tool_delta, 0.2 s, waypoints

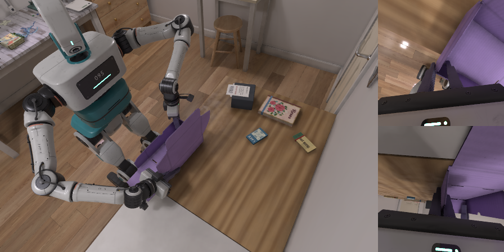R -149 929 438, 50 57 66, -78 -3 62, 3. L -146 904 677, 0 100 0, 0 0 -100, 28. Base. Camera 1728, -8 81 59, 100 10 0

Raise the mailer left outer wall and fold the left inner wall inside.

R507505508497500499497 L506502504500500514498 B500500500
